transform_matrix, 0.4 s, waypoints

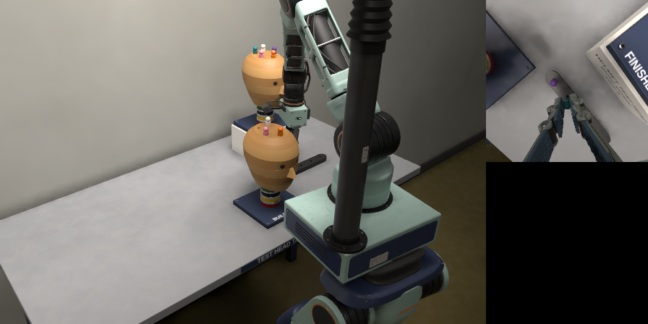R 464 -110 73, 0 0 -100, 97 -26 0, 13. Base. Camera -661 691 851, 76 -42 -50, -49 -87 -1
matrix: 0.259 0.966 0.003 0.464 0.966 -0.259 0.004 -0.110 0.005 0.001 -1.000 0.073; gripper: 0.013
base: 0.000 0.000 0.000

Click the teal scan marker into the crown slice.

matrix: 0.318 0.948 0.000 0.466 0.948 -0.318 0.006 -0.033 0.005 -0.002 -1.000 0.209; gripper: 0.000
